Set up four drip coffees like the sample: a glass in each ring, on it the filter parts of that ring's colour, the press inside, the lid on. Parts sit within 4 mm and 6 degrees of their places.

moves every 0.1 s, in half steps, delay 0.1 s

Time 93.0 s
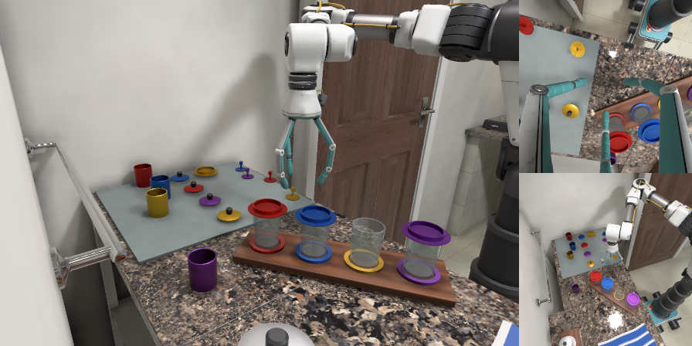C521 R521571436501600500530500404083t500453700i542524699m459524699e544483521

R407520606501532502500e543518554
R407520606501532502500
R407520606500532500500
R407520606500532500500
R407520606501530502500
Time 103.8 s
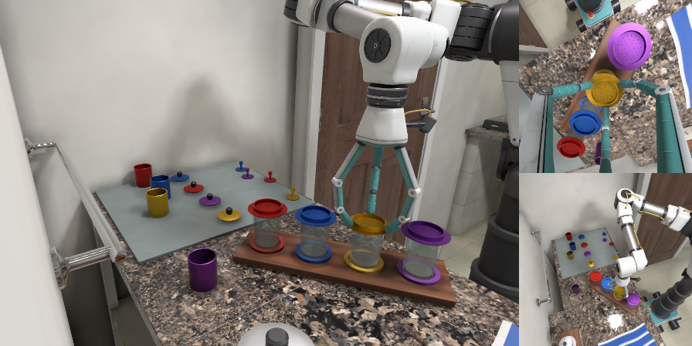C521 R550571385500600500467500406060t500465699i532518699m468519699e529474470

Rt500505499i492496499m508495499
Rt500498500i499500500m502499500
Rt500490500i506504500m494503500
Rt500488501i509506501m491505501
R502498501t500489501
Rt500496500m496502500
Ri501501500
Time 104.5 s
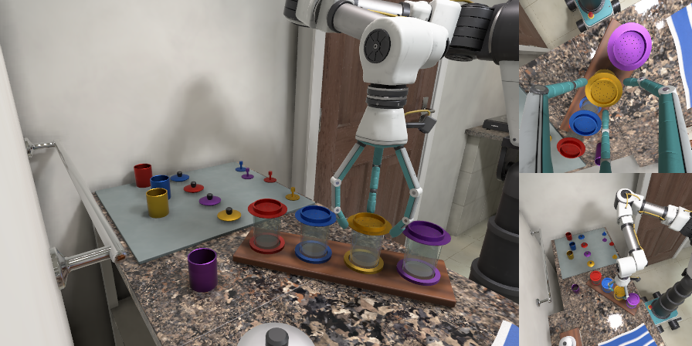C521 R550571385500600500467500406082t500452700i541524700m459524700e529474470

Rt500501500
R502492499
R502482499
R496464505
R483446514
R458442530e509476548
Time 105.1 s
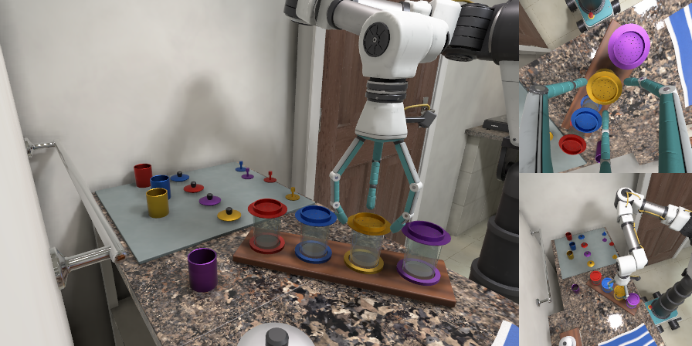C521 R549568385500600500467500406082t500453700i541524700m459524699e529473471

R429454550502500501500e510482574
R406472566
R392490577
R389502580
R389508580
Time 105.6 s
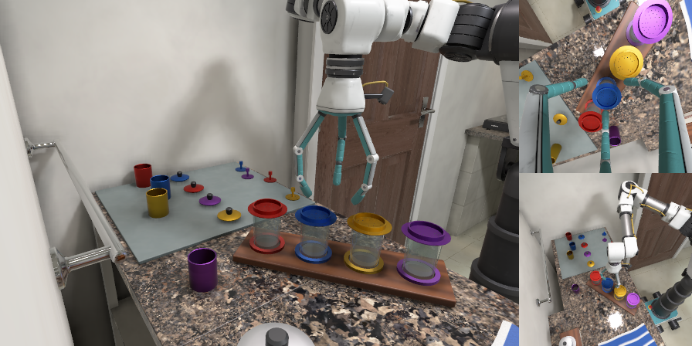C521 R533561397500600500467500406082t500453700i541524700m459524699e531471485

R389510580e515522571
R390510579e515518563
R390512579e515520556
R390514579e513520548
R390518579e512518539
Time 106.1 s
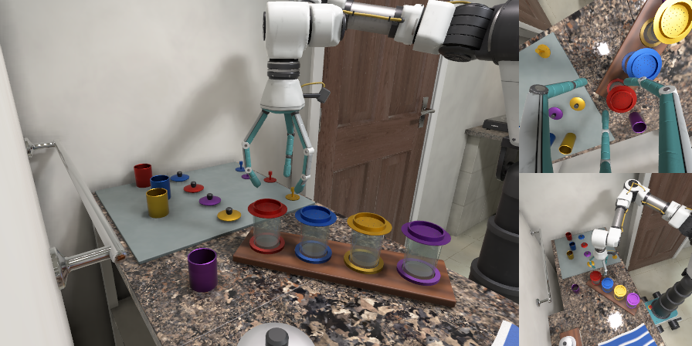C521 R509564413501600500467500406082t500453700i541524700m459524699e534475499

R390522579
R400528571
R416536561
R437538546
R463536529
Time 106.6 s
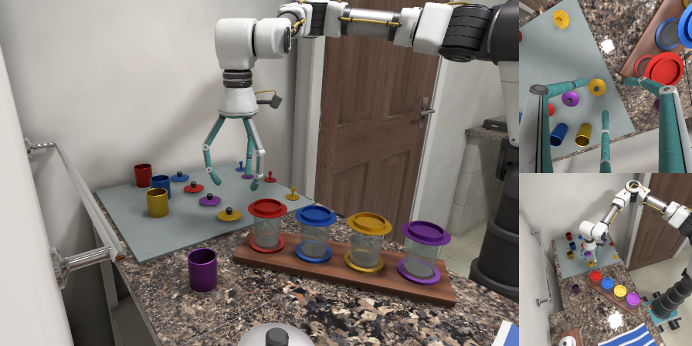C521 R488570428501600500467501406082t500453700i541524700m459524699e536479505

R481526515
hold
hold
hold
R504498499
hold
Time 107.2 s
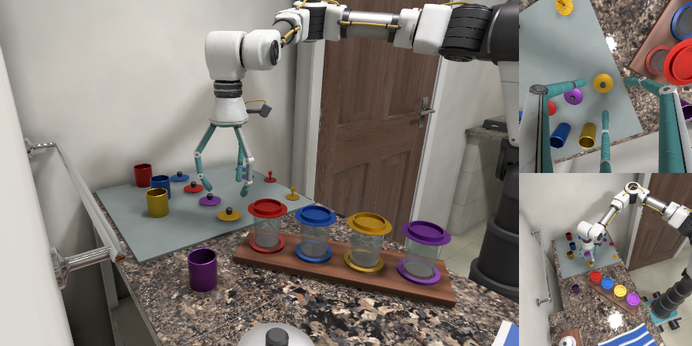C521 R484575431500600501467500406082t500453700i541524700m459524699e535482505

B501499500
B505492500
B512479500
B520466500
B524460501
B523461501
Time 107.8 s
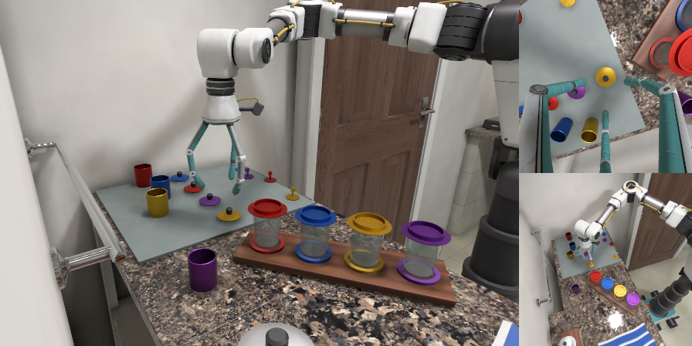C521 R477574433499600501467501406082t500453700i541524700m459524699e527482509

B518470500
B510486500
hold
hold
hold
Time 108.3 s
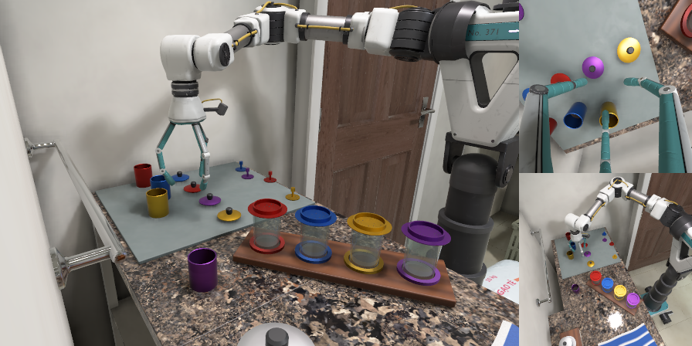C521 R460576443501600500467500406082t500453700i541524700m459524699e513482514

hold
hold
hold
hold
hold
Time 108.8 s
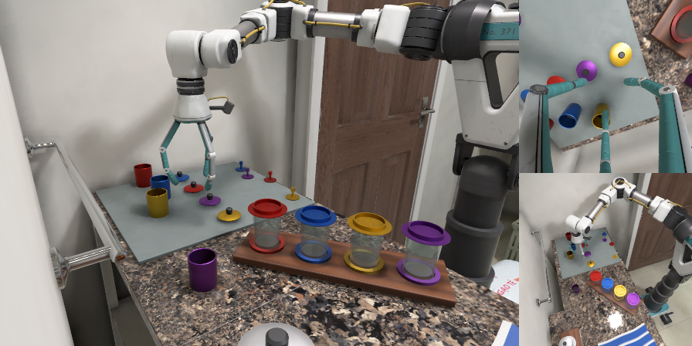C521 R463575439500600501467501406082t500453700i541524700m459524699e514482514

hold
hold
hold
hold
R494496507t500501500i499499499m501500500
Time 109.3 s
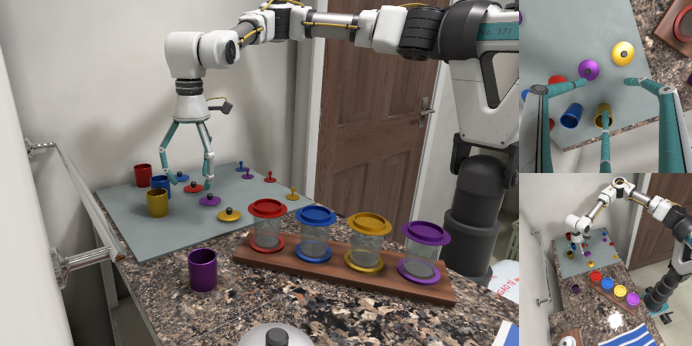C521 R462575440500600500467500406082t500453700i541524700m459524699e513482514

R481498515t500507500i494496499m506497500
R458498531t500501500i498499500m502499500
R437498546t500506499i493496499m508495499
R416498561t500502500i498499500m502499500
R403498570t500505500i496497500m504497500e494506484
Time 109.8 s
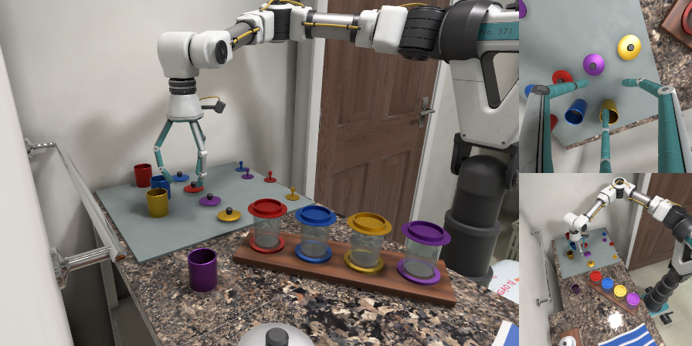C521 R456575444500600501467501406073t500456699i537521699m463521699e513483514

R405498570i497498500m503498500e492504477
R415498563t500508499i490494499m510494499
R437496546499500502500t500502500i498499500m502499500
R458496531i502501501m498501501
R479496517
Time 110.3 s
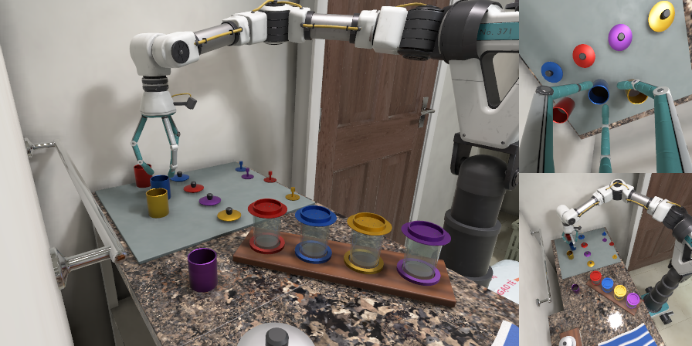C521 R437575457501600500467500406053t500465699i528516699m472516699e512484510

hold
hold
R502496501
hold
hold
R504508499
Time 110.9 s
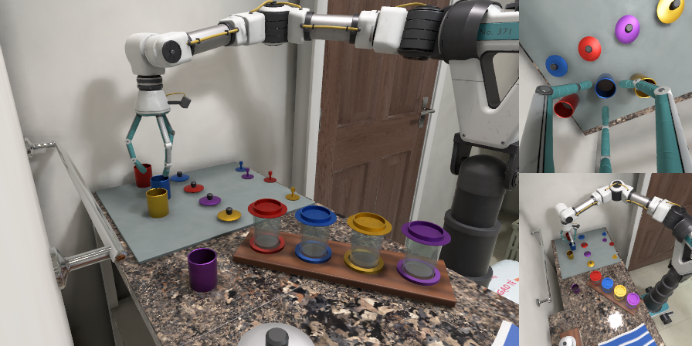C521 R434575460500600500467500406061t500463699i532518700m468518700e511484509

R502522499
R502532499
R502534499
R504528499
R504524499
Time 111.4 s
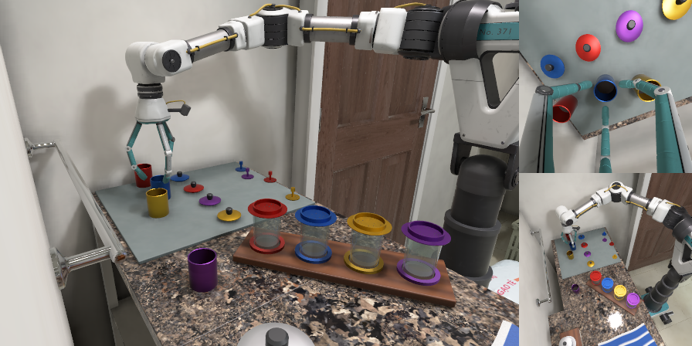C521 R434581460500600500467500406061t500463699i532518700m468518700e511486508

R504514499
R504510499
hold
hold
hold
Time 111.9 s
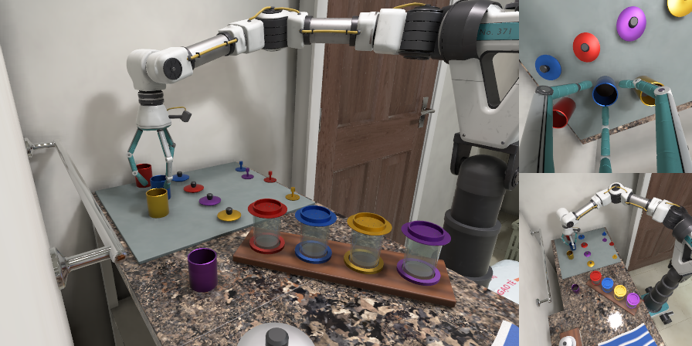C521 R434584460500600500467500406061t500463699i532518700m468518700e511488508

hold
Rt500505500i495497500m505497500
hold
Rt500505500i495497500m505497500
Rt500505500i495497500m505497500
Rt500505500i495497500m505497500
Rt500500501i499500500m501500500
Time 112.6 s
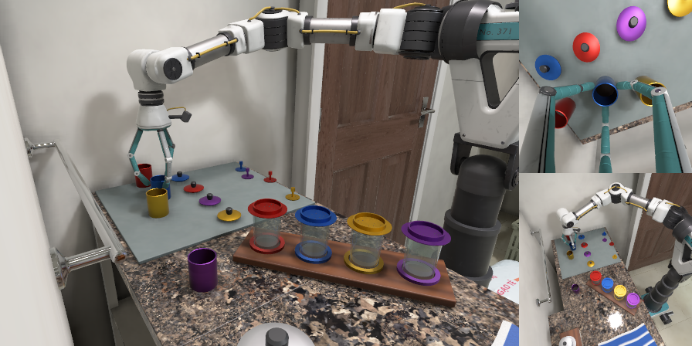C521 R434584460500600500467500406048t500469699i526515700m474515700e511488508

Rt500505499i493496498m507496498
Rt500510497i486492496m514492496
Rt500515496i481489494m519489494
hold
R504490501t500513497
R504480499
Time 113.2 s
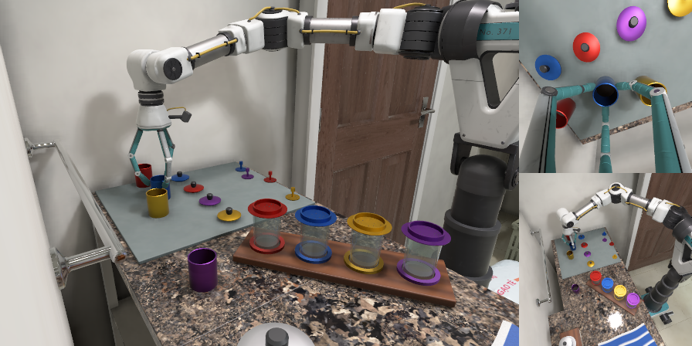C521 R434584460500600500467500406044t500472699i525514700m475514700e511488508

R509458496
R517432490e504474507
R536414475e508462515
R562408458e510462522
R585418443
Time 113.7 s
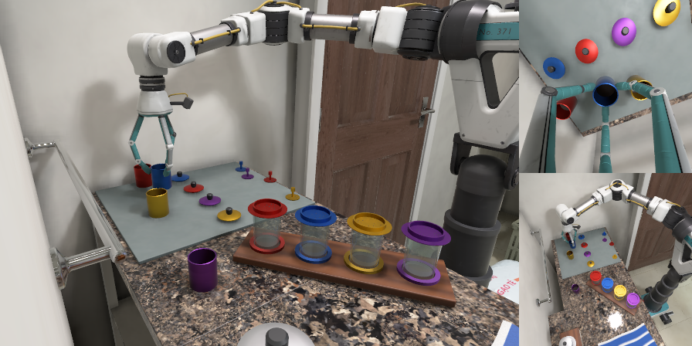C521 R437573457500600500467500406044t500472699i525514700m475514700e512484510

R601434431
R609450425
R615462421e506482508
R617468419
R619474418501500498500
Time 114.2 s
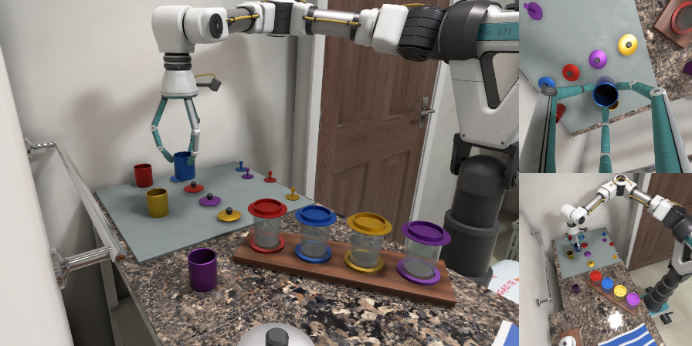C521 R457562443499600500467500406044t500472699i525514700m475514700e514479515

R619476418
R618478417
R617476419e493484475
R619476420e491478466
R619476420e491474460
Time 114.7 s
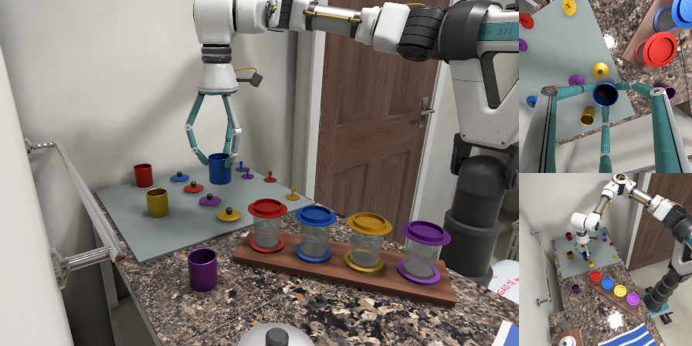C521 R481557426499600501467500406044t500472699i525514700m475514700e514475512

R618476417e489474451
R618478417e489476445
R618478417e489476438
R619480420e490474433
R619482420e492474427
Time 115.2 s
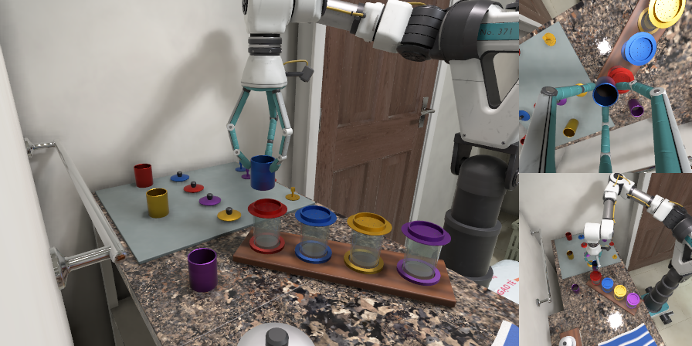C521 R505553409500600501467500406044t500472699i525514700m475514700e511469500

R611490424e493480423
R599498431e495484430
R580508446
R556514464t500511497i480492494m520492494
R533516480
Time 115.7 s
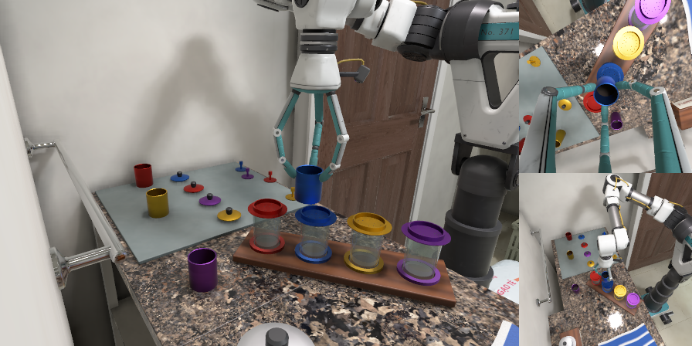C521 R525553394500600501467501406044t500473699i526513700m474513700e510464484

R515516492i480493494m520493494
R507512498
hold
hold
Rt500509498i480493494m521493494
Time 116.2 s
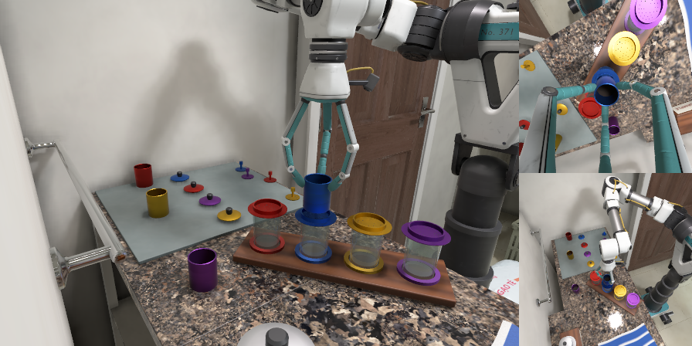C521 R527556393500600500467500406044t500474698i526514700m474514700e509466480

hold
R502498499
R502500499
R504506499i479493494m521494494
R506514502
R506518502
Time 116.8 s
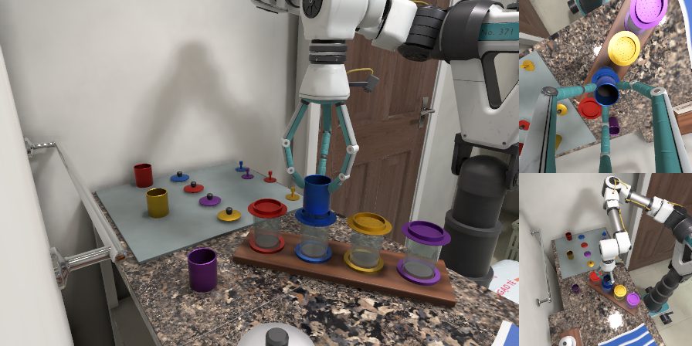C521 R527556393500600500467500406044t500474698i526514699m475515700e509466480

R504518501
R504516501
R504512501t500508498i478494494m522493494
hold
hold
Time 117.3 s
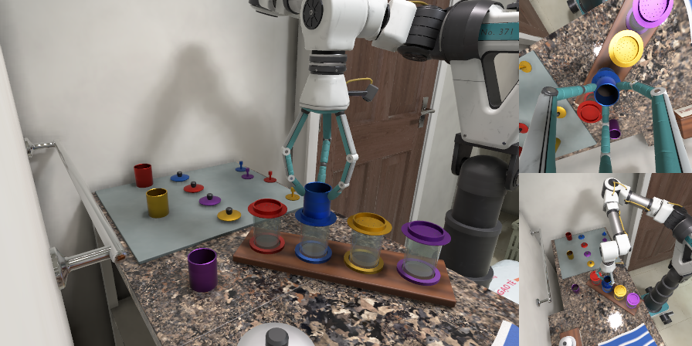C521 R528560393500600500467500406044t500474698i526515699m475515700e509468480

hold
R504500501499500502500
Rt500507499i478494494m522494494
hold
hold
Rt500505499i483496496m517496496
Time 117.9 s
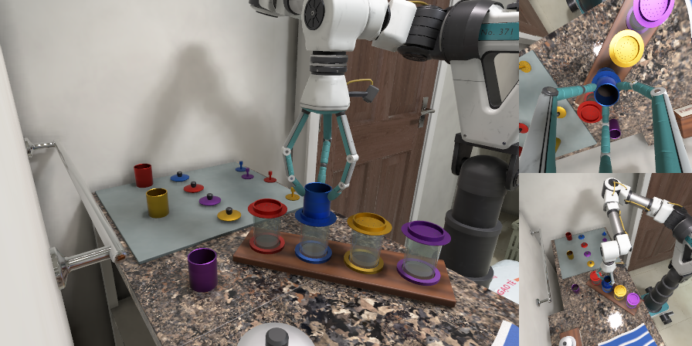C521 R528560393499600500467500406044t500474699i526515699m475515700e509468481

Rt500502500i494498499m506498499
Rt500499500i501500500m499500500
Rt500499500i501501500m499501500
Rt500498500i501501500m499501500
Rt500498500i501501500m499501500
Rt500494500i504503500m496503500
Rt500492500i505503500m495503500
Ri503502500
hold
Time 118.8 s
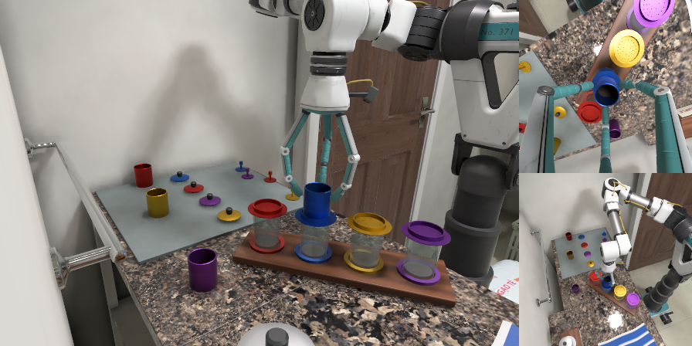C521 R528560393499600500467500406059t500465699i532519700m469518700e509468481

R502496501t500498501
R502486501
R502472501
R491448508
R478434519e509474540
R448442543e510484565
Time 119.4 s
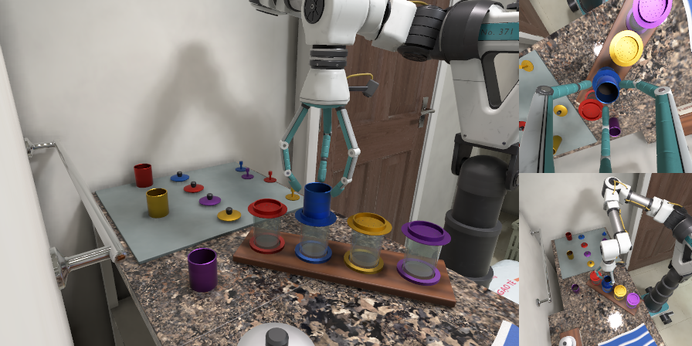C521 R527557394499600500467500406062t500462700i532519700m468519700e509467482

R421466565e510502582
R402490580501502502500e509518592
R394508586503504503500e509528590
R392516587505504504500e511530584
R392522587e512532574
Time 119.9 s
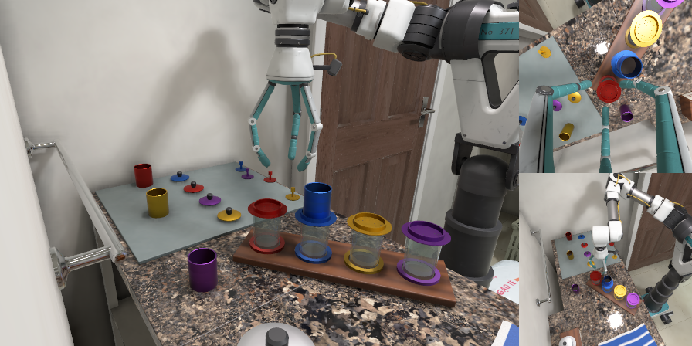C521 R511550406499600500466500406062t500462700i532519700m468519700e511467497

R394524586505502504500
R394526586505502506500
R394526586505502506500
R393524588505504506500
R394524586505504506500e512522539
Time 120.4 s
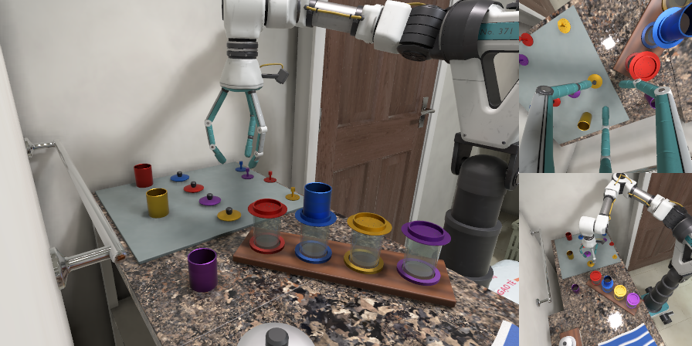C521 R488556425497600503465502407062t500462700i532519700m468519700e514473511

R394524586505504506500e510516530
R394524586505502506500
R392524585505502506500
R393524588505502504500
R393526588505504504500
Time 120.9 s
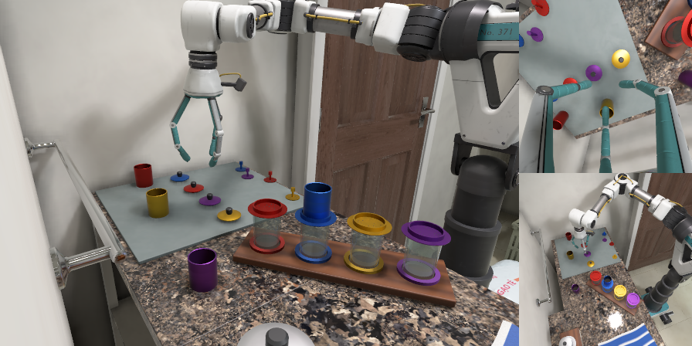C521 R465561443495600506462503407062t500462700i532519700m468519700e516477517

R394524586505504506500e498514499
R394524586505504506500e495510490
R392522585505502506500e488512478
R392522585505502506500e482516468
R394524586505502506500e480518461
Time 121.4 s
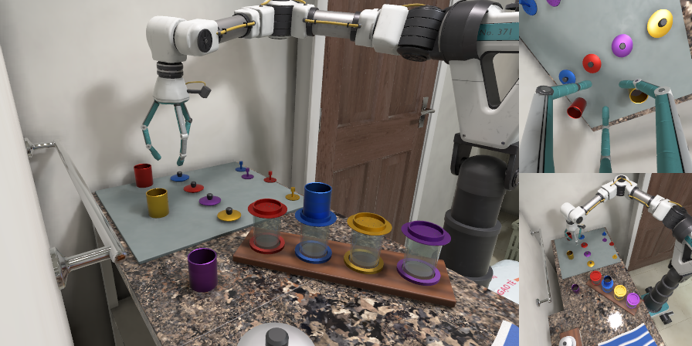C521 R442567461493599509460505408062t500462700i532519700m468519700e515480517

R396524585505504506500e477520450
R406522579
R418518568
R439510551503500503500
R461506535
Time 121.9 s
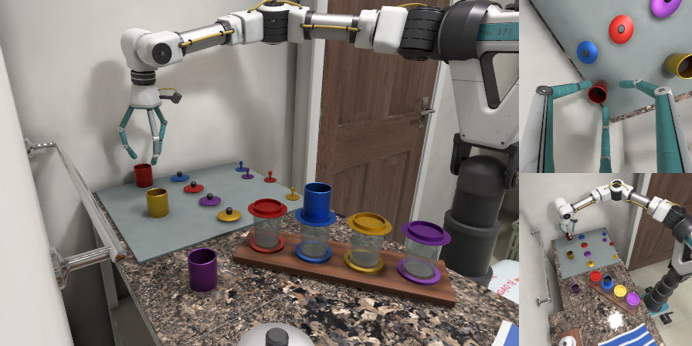C521 R421573478492599511458507409062t500462700i532519700m468519700e511484507

R480500517
hold
hold
hold
hold
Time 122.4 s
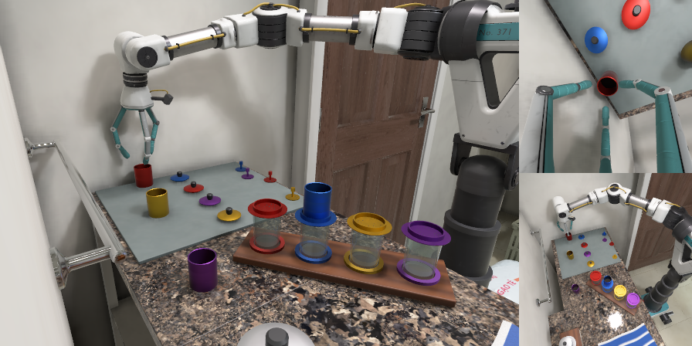C521 R415574483491599512458508409062t500462700i532519700m468519700e509486503

R506512500
R507526498
R507538498
R505540497499500502500
R504536499
R506528500
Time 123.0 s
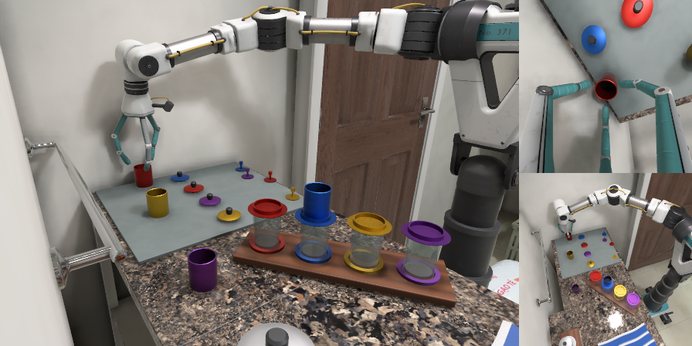C521 R415579483491599513458508409062t500462700i532519700m468519700e509488502

R506520502
R504512499
R504504499
hold
hold
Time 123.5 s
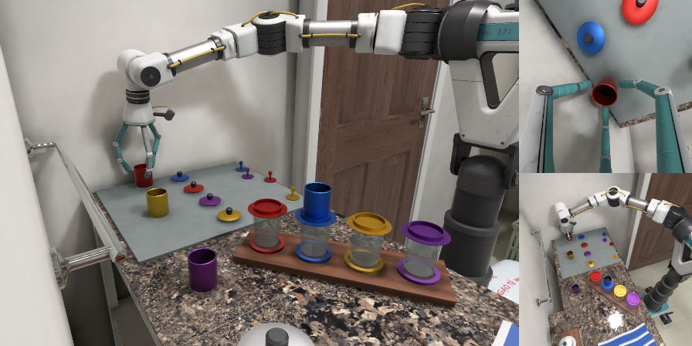C521 R415584483490599512458507409062t500462700i532519700m468519700e509491502

hold
hold
hold
R506496500
hold
R508494500
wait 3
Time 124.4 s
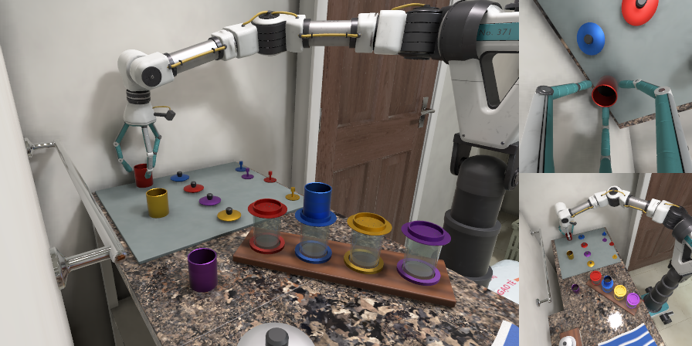C521 R415584483490599512458507409062t500462700i532519700m468519700e509491502

R504496499
Rt500504500i498498500m503498500
Rt500506500i496497500m505497500
Rt500506500i496497500
Rt500506500i495498500m505497500
Rt500506500i495498500m505497500
Rt500506500i495497500m505497500
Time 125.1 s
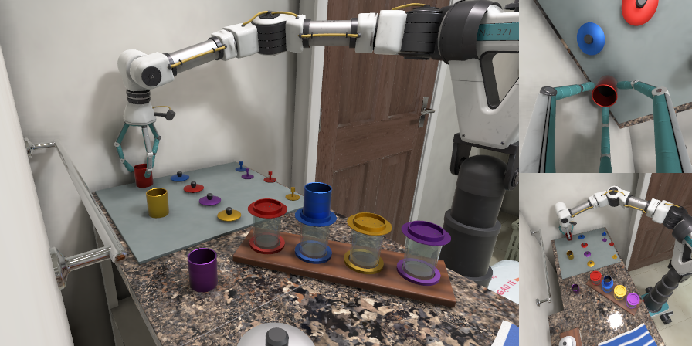C521 R415584483490599512458507409050t500469700i528516700m473516700e509491502

Rt500502499i499499499m502498499
Rt500507497i492495497m509494497
Rt500512496i485491495m515491495
Rt500516496i481489495m519489494
R504494499e496500484
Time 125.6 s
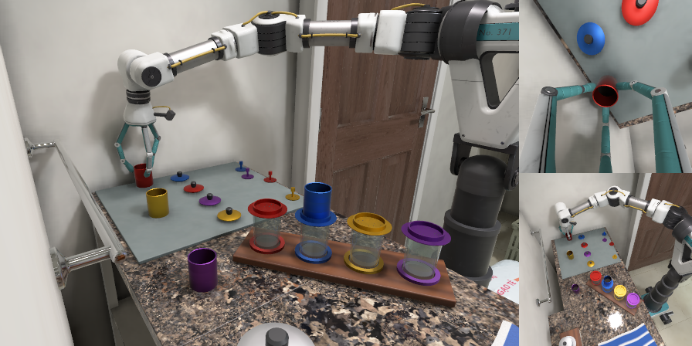C521 R415584483490599512458507409045t500472699i525515699m475515699e509491502

R506484500t500514497
R509472496
R529458479
R549450460
R575446436
